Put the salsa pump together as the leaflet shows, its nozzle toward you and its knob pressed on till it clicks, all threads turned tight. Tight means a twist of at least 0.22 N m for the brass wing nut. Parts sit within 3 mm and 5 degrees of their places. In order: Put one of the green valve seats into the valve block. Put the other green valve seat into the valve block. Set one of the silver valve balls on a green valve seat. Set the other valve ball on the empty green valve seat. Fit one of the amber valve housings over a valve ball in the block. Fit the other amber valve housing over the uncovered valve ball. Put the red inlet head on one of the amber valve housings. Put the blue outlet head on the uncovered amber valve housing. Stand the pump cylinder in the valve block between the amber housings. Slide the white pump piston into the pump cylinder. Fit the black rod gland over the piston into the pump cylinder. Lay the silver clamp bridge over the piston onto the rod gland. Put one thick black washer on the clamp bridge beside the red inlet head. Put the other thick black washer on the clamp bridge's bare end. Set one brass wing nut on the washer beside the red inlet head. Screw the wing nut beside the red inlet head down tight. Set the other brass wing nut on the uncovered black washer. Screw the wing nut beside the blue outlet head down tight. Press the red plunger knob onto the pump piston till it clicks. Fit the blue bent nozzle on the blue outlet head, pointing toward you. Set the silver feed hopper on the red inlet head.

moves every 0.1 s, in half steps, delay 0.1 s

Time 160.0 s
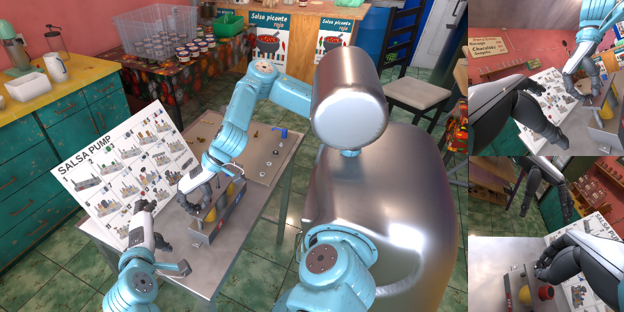C539 R469646376500600500402500480018t515529624i521563625m504561625e516590451 L449637354509577564540556427096t515512623i521394624m504394625e492620246

R500508500
R500508500
R500508500e499498497
R501508498
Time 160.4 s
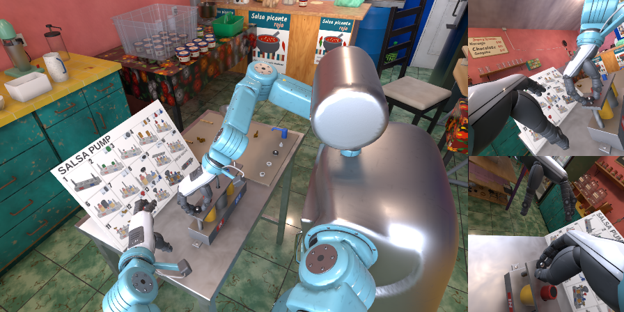C539 R469648376500600500402500480018t515529624i521563625m504561625e516590451 L449637354509577564540556427096t515512623i521394624m504394625e492620246

hold
R500502500
hold
Rm500499499
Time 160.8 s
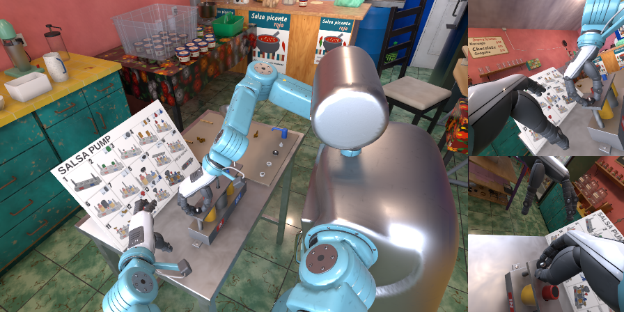C539 R469648376500600500402500479018t515529624i521563625m504561625e516590450 L449637354509577564540556427096t515512623i521394624m504394625e492620246

Rt500502500i500498500m500499500
Rt500501500i500501500m500500501
Rt500499500m500501500
Rt500498500i500502500m500502500
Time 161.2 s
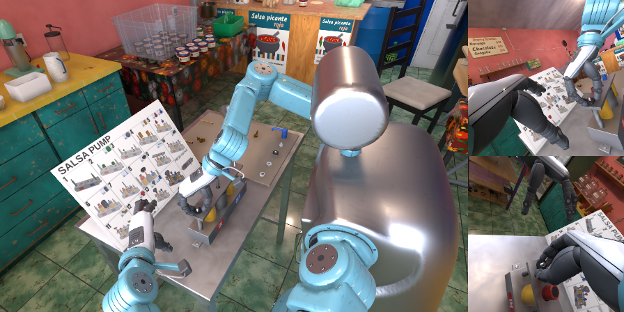C539 R469648376500600500402500479019t515529624i521565626m504561626e516590450 L449637354509577564540556427096t515512623i521394624m504394625e492620246

Rt500497500i500502500m500503500
Rt500496500i500503500m500504500
Rt500493500i500506500m500509500
Rt500493500i500506500m500510500
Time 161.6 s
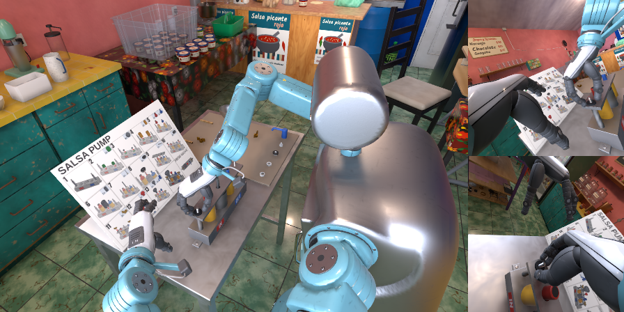C539 R469648376500600500402500480026t515526624i521567625m504565625e516590450 L449637354509577564540556427096t515512623i521394624m504394625e492620246

Rt500494500i500505500m500509500
Rt500496500i500502500
R500490500i500499500
R500470500t500501500i500499500
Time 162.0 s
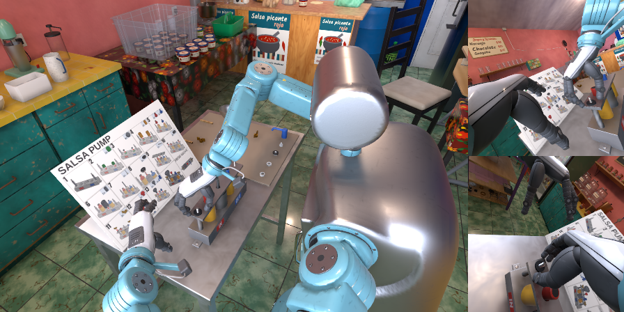C539 R469648376500600500402500479038t515520624i521572625m504574625e516590450 L449637354509577564540556427096t515512623i521394624m504394625e492620246

R505446513t501507499i500497499m500498499
R515426535500498500500m500497499
R525430559500496500500t500499500i501500500m500499500e549464555
R535452580500494500500t500500501i500499500
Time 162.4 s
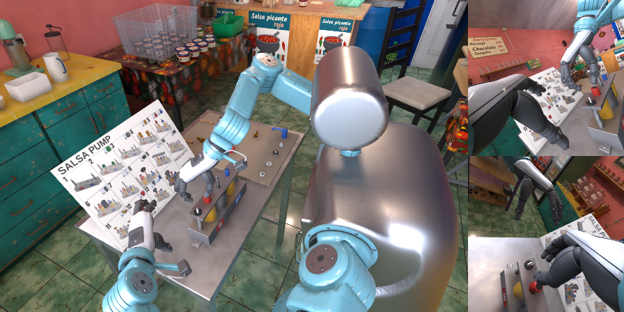C539 R472635383500600500402500478030t516526623i521569625m504572625e522583457 L449637354509577564540556427096t515512623i521394624m504394625e492620246

R542478594500494500500t499498501i500501501m500499501
R543498600500494500500t500501500m500499500
R544510598501492498500t500499500m500498500
R546516596501492498500e586528573
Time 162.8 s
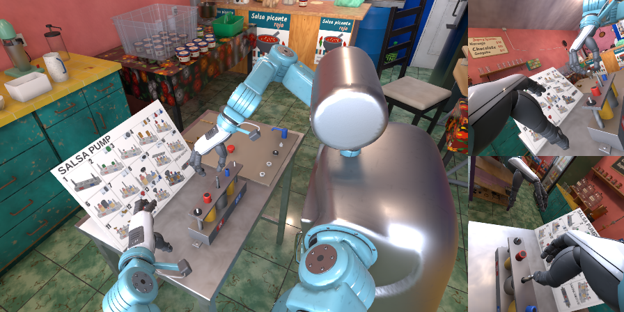C539 R481633403499600500404499473032t515524624i521570626m504571625e538587476 L449637354509577564540556427096t515512623i521394624m504394625e492621246

R548516596501494498500e593530566
R552516594501494498500e600532559
R554518590501494498500e606538553
R558516588500494500500e614538542
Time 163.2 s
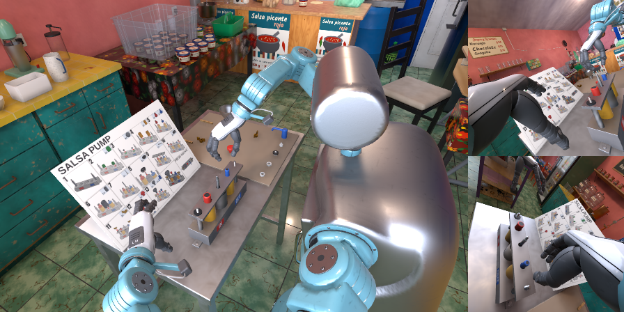C539 R491636423500600500405500469032t515523624i521570626m504571625e559594489 L449637354509577564540556427096t515512623i521394624m504394625e492620246

R564516587500492500500
R568516585501492498500
R568516581501494498500
R572516578501494498500
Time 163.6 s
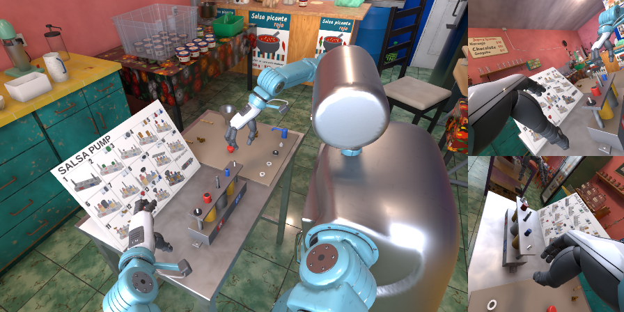C539 R505640441499600500407499464032t515523624i521570626m504571625e585603493 L449637354509577564540556427096t515512623i521394624m504394625e492620246

R576518576501494498500
R577518575500494500500
R577522572500492500500
R576532569501492498500e598536460
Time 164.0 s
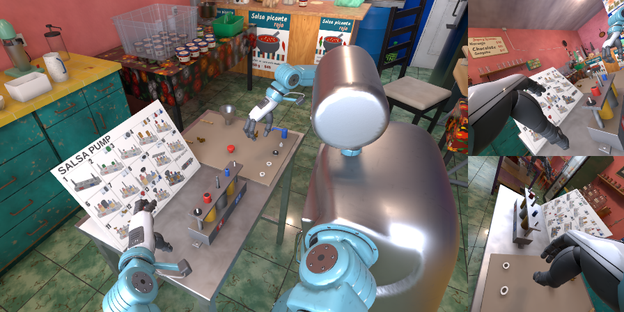C539 R522644457499600500409499459032t515523624i521570626m504571625e611611488 L449637354509577564540556427096t515512623i521394624m504394625e492620246

R571548563501494498500e583534457
R561562556501496498500e567528459
R546572543501496498500e553516466
R528576526e532510478
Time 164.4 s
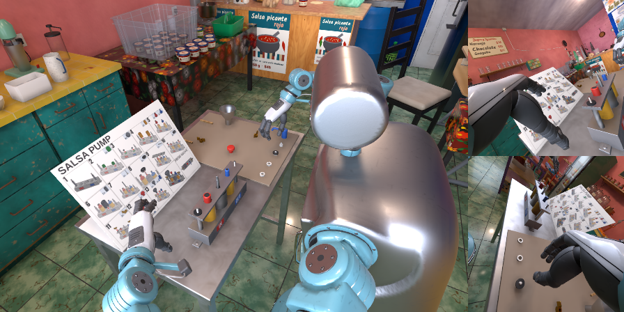C539 R535656469499600500410499456032t515523624i521570626m504571625e626617479 L449637354509577564540556427096t515512623i521394624m504394625e492620246

R514564512
R505542503
R502522501
hold
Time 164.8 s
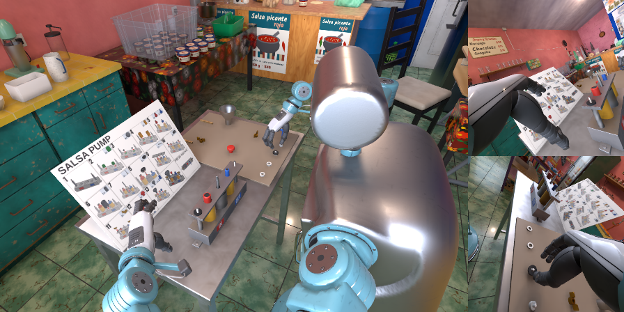C539 R537666471500600500410500456032t515523624i521570626m504571625e628617478 L449637354509577564540556427096t515512623i521394624m504394625e492620246

R500502500
hold
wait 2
R498512499
R498524499
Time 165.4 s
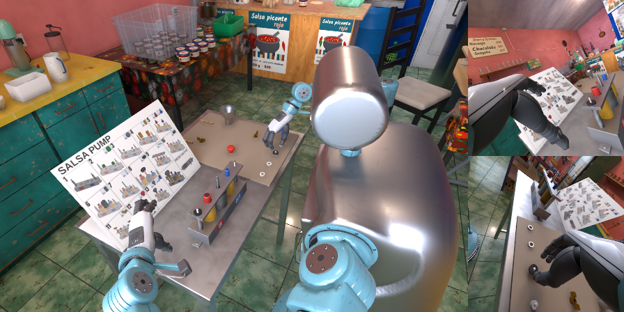C539 R537666471500600500410500456032t515523624i521570626m504571625e628617478 L449637354509577564540556427096t515512623i521394624m504394625e492620246

R500534500
R499536502t500502500i500496500m500498500
R500530500t500504500i500494500m500495500
R500520500i500494500
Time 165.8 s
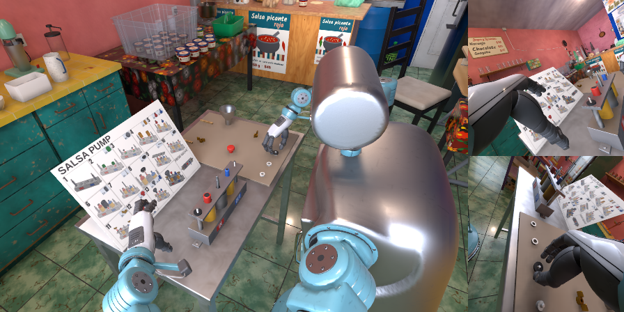C539 R536674471500600500410500456030t515524624i521568626m504570625e627616478 L449637354509577564540556427096t515512623i521394624m504394625e492620246

Rt500504500i500494500m500495500
Rt500504500i500494500m500495500
R500500500i500494499m500495500
Rt500499500i500499499m500495500
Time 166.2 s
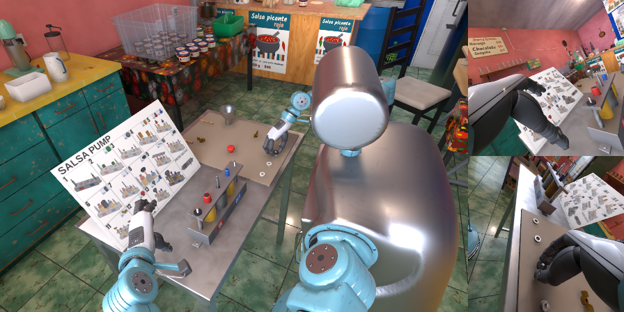C539 R536675471500600500410500456020t515528624i521562626m504563625e627616478 L449637354509577564540556427096t515512623i521394624m504394625e492620246

Rm500495500
Rm500495500
Rt500503500i500498500m500500499
Rt500507499i500496499m500500499
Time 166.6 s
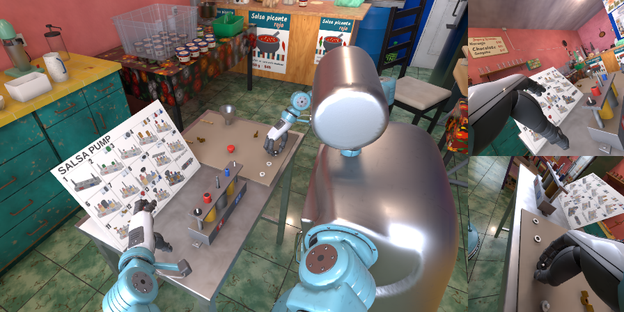C539 R536675471500600500410500456019t515526624i521562625m504559626e627616478 L449637354509577564540556427096t515512623i521394624m504394625e492620246

R500498500
R500480500m500499500
R497456498t500504499e501506498
R482430490500506500500m500498499e489504505
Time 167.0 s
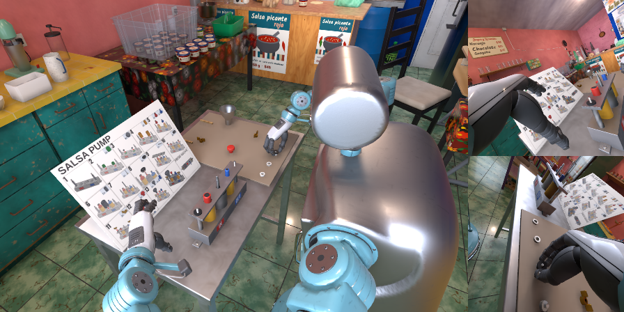C539 R536672471500600500410500456018t515528624i521561625m504560625e627617478 L449637354509577564540556427096t515512623i521394624m504394625e492620246

R464416482500512500500e470498523
R440422471500518500500
R423436464500524500500
R414450456499530502500
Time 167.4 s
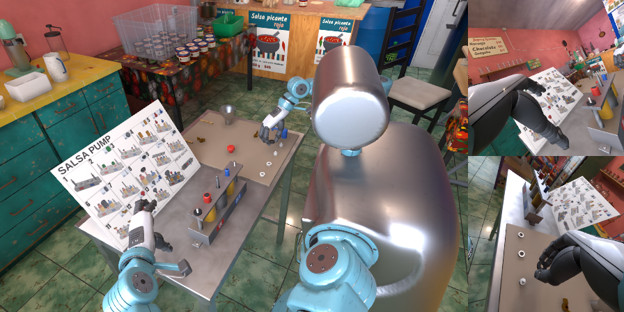C539 R527656466500600501406500465018t515528624i521561625m504560625e617614485 L449637354509577564540556427096t515512623i521394624m504394625e492620246

R412458447499532502500
R419460438497532501500
R426460430498534499500t501506499
R438460421500534500500i499496499
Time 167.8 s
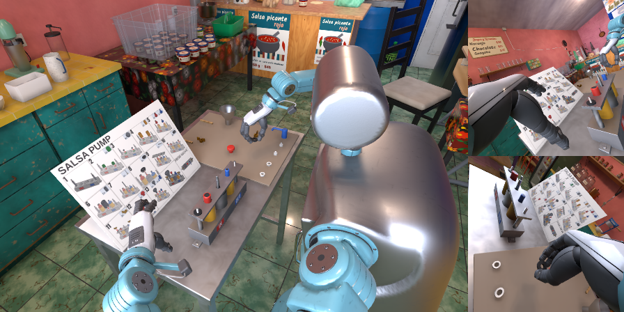C539 R509647454501600500401501487018t515528624i521561625m504560625e593606493 L449637354509577563540556427096t515512623i521394624m504394625e492620246

R446462412499532502500e368446502
R455466406499532502500e366436484
R463474405499532502500i500496499e364438468
R470494416499526502500
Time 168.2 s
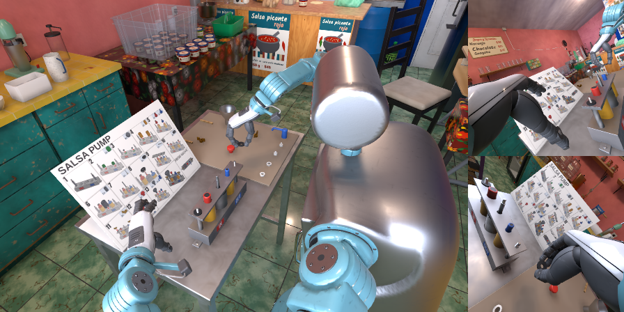C539 R499639436500600500401500511018t515528624i521561625m504560625e564594490 L449637354509577563540556427096t515512623i521394624m504394625e492620246

R476516435499520502500
R488526465500512500500
R496526488
Rt500505499
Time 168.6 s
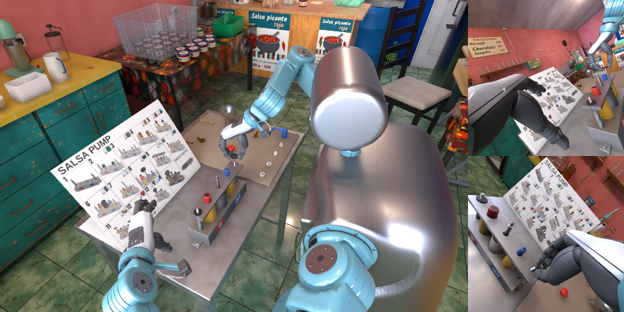C539 R494642424500600501403500523018t515528624i521561625m504560625e551592485 L449637354509577564540556427096t515512623i521394624m504394625e492620246

R500506500498500499500t500504499i500497499
hold
Rm500499500
hold
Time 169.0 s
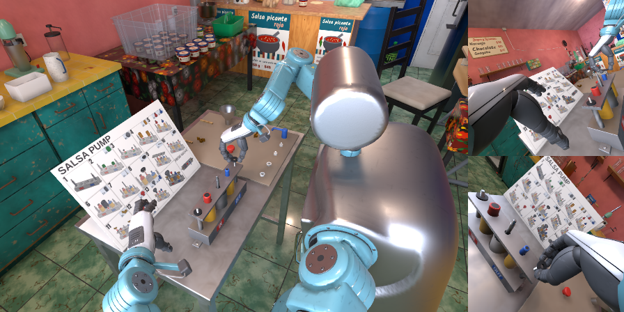C539 R494644424500600500403500523018t515528624i521561625m504560625e550592485 L449637354509577564540556427096t515512623i521394624m504394625e492620246

hold
hold
R500504500
R501506498
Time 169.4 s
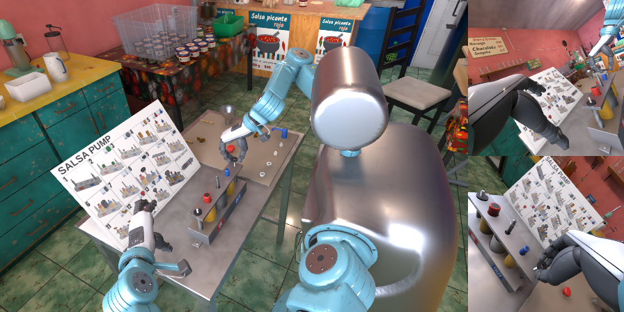C539 R494644424500600500403500523018t515528624i521561625m504560625e550593485 L449637354509577564540556427096t515512623i521394624m504394625e492621246

R501510498
R500510500
R500510500
R500510500
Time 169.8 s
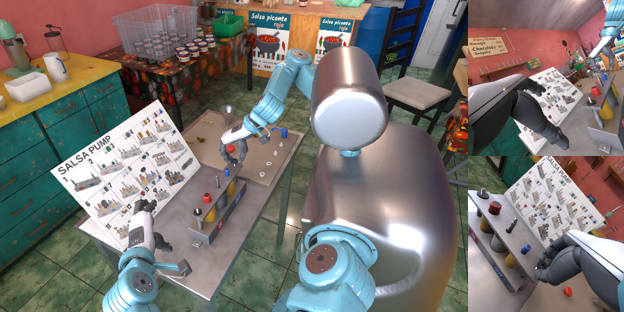C539 R495646424500600500403500523018t515528624i521561625m504560625e550594485 L449637354509577564540556427096t515512623i521394624m504394625e492621246

R500510500
R500510500
R500510500
R500508500
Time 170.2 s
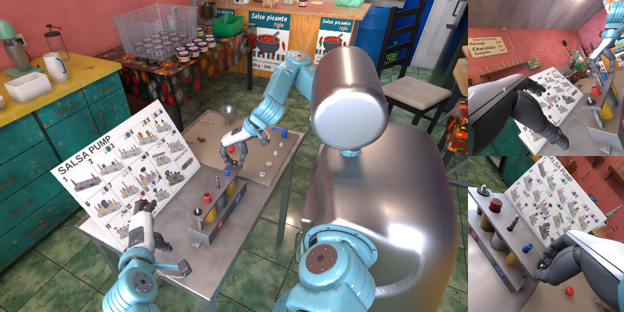C539 R495648424500600500403500523018t515528624i521561625m504560625e550595485 L449637354509577564540556427096t515512623i521394624m504394625e492621246

hold
hold
Rt500502500i500499500
Rt500499500i500499500m500499500
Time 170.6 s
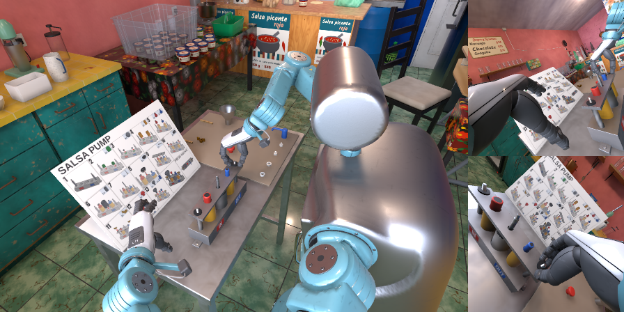C539 R495648424500600500403500523018t515528624i521561625m504560625e550595485 L449637354509577564540556427096t515512623i521394624m504394625e492621246

Ri500501500m500501500
Rt500498500i500502500m500502500
Rt500498500i500503500m500503500
Rt500497500i500504500m500504500
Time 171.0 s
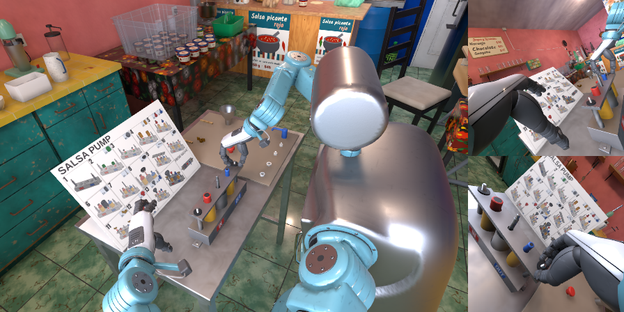C539 R495648424500600500403500523021t515527624i521563625m504562625e550595485 L449637354509577564540556427096t515512623i521394624m504394625e492621246

Rt500494500i500508500m500508500
Rt500493500i500508500
Ri500508500m500506500
R500502500t500499500i499505500
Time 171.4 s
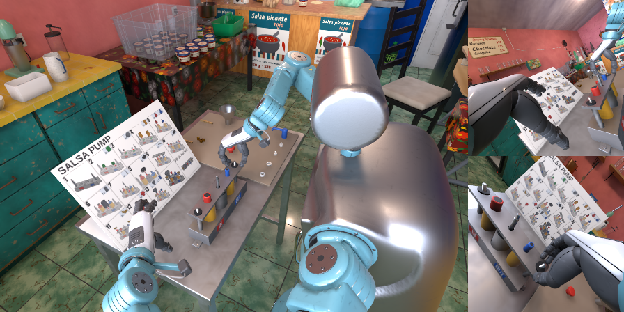C539 R495648424500600500403500523034t515520624i521570625m504569625e550595485 L449637354509577564540556427096t515512623i521394624m504394625e492621246

R502490501t500503500m501502500
R502472504m501502500
R507458524500504500500i500499500m501500500
R515456559500510500500i501497500m500499500
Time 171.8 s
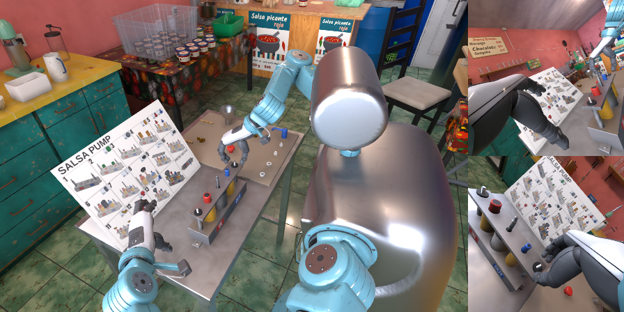C539 R495643426500600500403500524034t515523624i521573625m505571625e552593486 L449637354509577564540556427096t515512623i521394624m504394625e492621246

R526472586500516500500t500503500i501496500m500496500e591504530
R530494598500518500500i500496500
R531512601500518500500t500501500i500501500m499500500
R531524601500518500500t501505499i500498500m500499500
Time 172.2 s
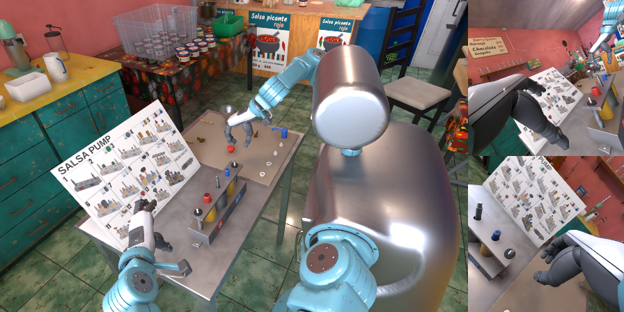C539 R501641445500600499407500536028t515525624i521569625m504568625e573597492 L449637354509577564540556427096t515512623i521394624m504394625e492620246

R531528601501518498500t500501500i500499500
R531530601503516499500t500502500i500499500m500499500
R532530599502516501500t500503500i500498500m500498500
R532530599500518500500t500499500i500501500m499500500
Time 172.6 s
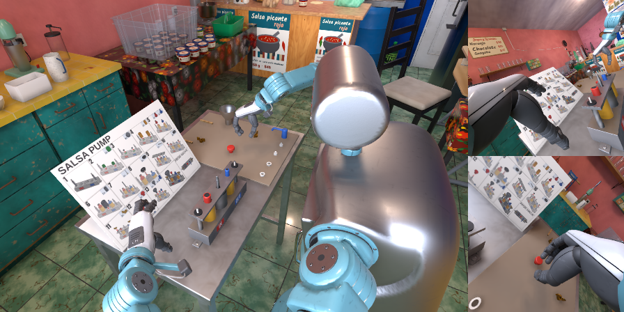C539 R507647467500600500412500547025t515528624i521568625m504567625e592606493 L449637354509577564540556427096t515512623i521394624m504394625e492620246

R530530598500518500500i500499500
R529530600502518501500m500501500
R530534598502516501500
R529540595501516498500
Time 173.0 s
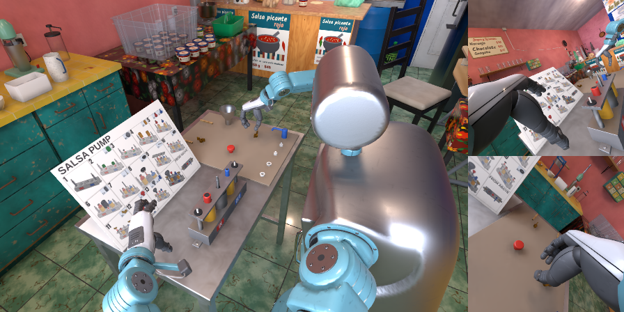C539 R514654488500600500418500558026t515526624i521567625m504567625e606611490 L449637354509577564540556427096t515512623i521394624m504394625e492620246

R526546583501514498500e531514487
R519550564502512501500e521512490
R512546542502508501500e512508493
R506534519500504500500e505502496
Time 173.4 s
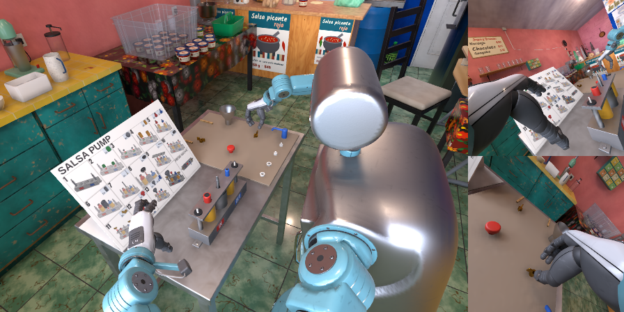C539 R518664502500600500424500564026t515526624i521567625m504567625e610613488 L449637354509577564540556427096t515512623i521394624m504394625e491621246

R502522504e501502498
hold
hold
hold
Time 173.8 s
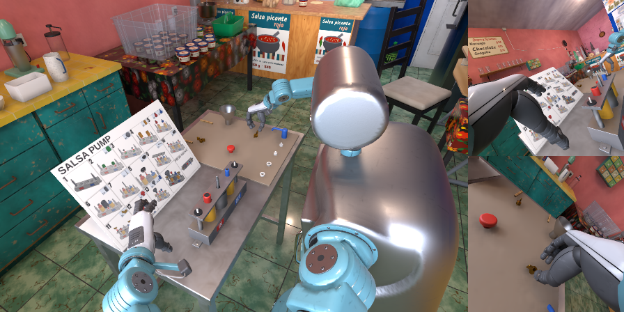C539 R518667503500600500424500565026t515526624i521567625m504567625e610613488 L449637354509577564540556427096t515512623i521394624m504394625e492620246

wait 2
R500512500
R500526500
R500534500
R500536500t500502500i500499500m500498500
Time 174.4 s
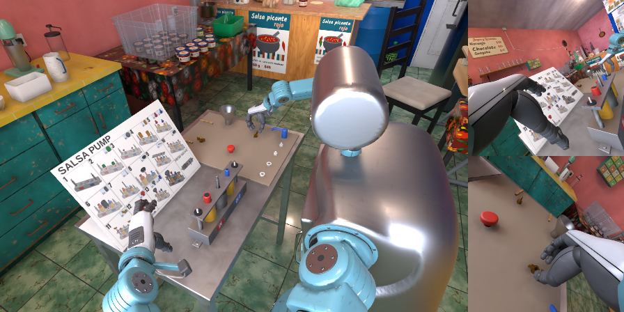C539 R518670503500600500424500565026t515526624i521567625m504567625e610613488 L449637354509577564540556427096t515512623i521394624m504394625e492620246

R500530500t500504500i500496500m500495500
R498518499
R500510500t500504500i500496500m500495500
R500504500t500503500i500496500m500495500
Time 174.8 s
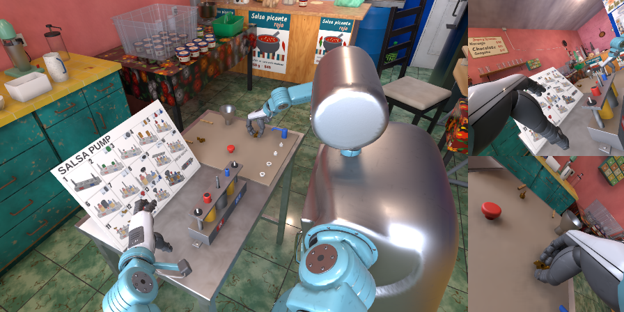C539 R518675503500600500424500565019t515530624i521564625m504563625e609613489 L449637354509577564540556427096t515512623i521394624m504394625e492620246

Rt500503500i500496500m500495500
Rt500504500i500496500m500495500
Rt500504500i500496500m500495500
Rt500505500i500496500m500499500
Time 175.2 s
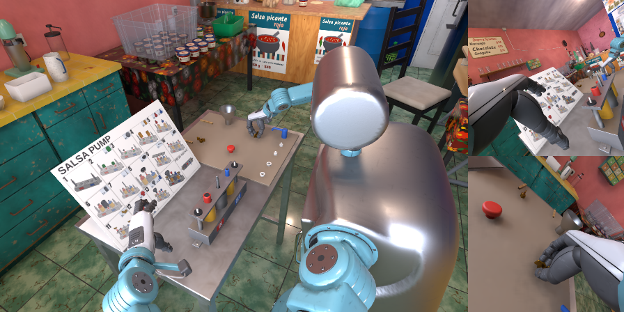C539 R518676503500600500424501565013t515531625i521559625m504558626e609613489 L449637354509577564540556427096t515512623i521394624m504394625e492620246

Rt500501499i500496500
Rt500503499i499500500m500498499
Rt500508498i500498499m500496499
Rt501513497i500495498m500495498
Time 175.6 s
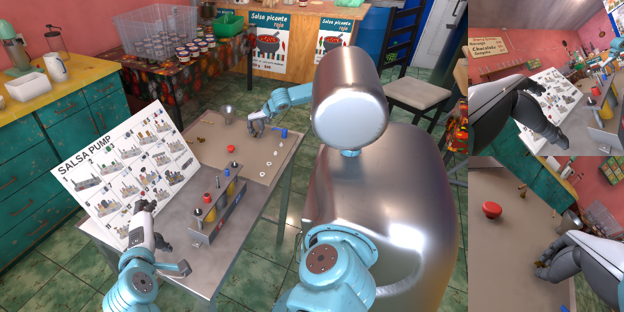C539 R518676503500600500424500565012t515531625i521557625m504557625e609613489 L449637354509577564540556427096t515512623i521394624m504394625e492620246

Rt501516495i500492497m500495498
hold
Rt501514496m501494498
hold
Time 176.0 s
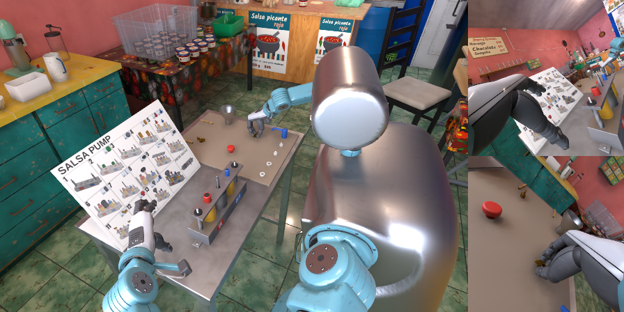C539 R518676503500600500424500565008t516534624i522557625m503556625e609613489 L449637354509577564540556427096t515512623i521394624m504394625e492620246

R500496500t500513496
R500478500
R499454497
R495424487500496500500
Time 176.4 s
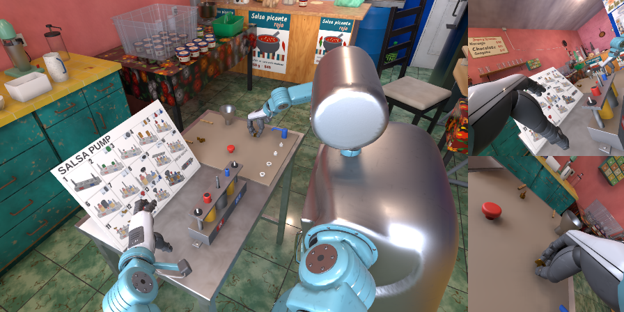C539 R518673503500600500424500565008t516534624i522557625m504557626e610613488 L449637354509577564540556427096t515512623i521394624m504394625e492620246

R488404472500494500500t499509497i499495498m500495497
R479404452500488500500
R474418431500484500500t499510497m500494497
R467436417500480500500t500512497i499494498
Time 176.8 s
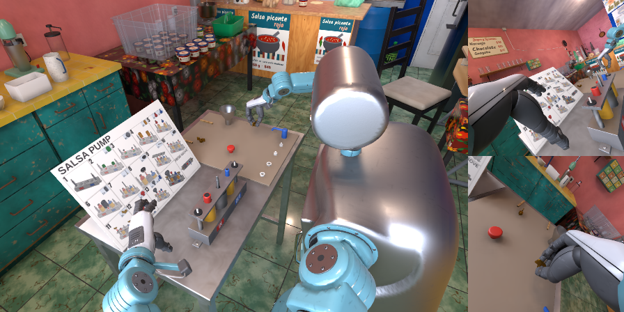C539 R515654495500600500420500560009t516533624i521557625m504556625e607611489 L449637354509577564540556427096t515512623i521394624m504394625e492620246

R462454406500478500500t500514496i499493498
R458468399500476500500
R458478394498474499500m501494497e431470513 Le501500498
R460482395498474499500t500513496i500492497e426464510
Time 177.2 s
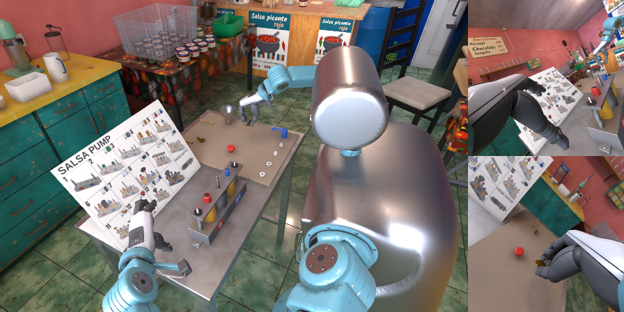C539 R507644475500600500411500546008t516534624i521557625m504557626e594606493 L449637354509577564540556427096t515512623i521394624m504394625e492620246

R459482397500476500500
R458484394500476500500
R458484394500474500500
R460482395497474501500e407464487
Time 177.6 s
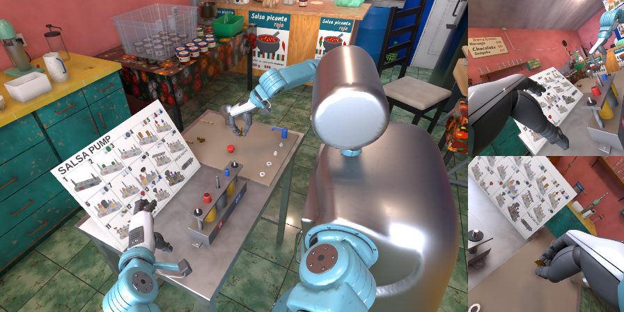C539 R499641452500600501404500529008t516534624i521556625m504557626e575599493 L449638354509577563540556427096t515512623i521394624m504394625e492620246

R459482397497474501500e408464476
R459482397499476502500e405464469
R457484396500476500500e403466461
R457480396500474500500e408468454
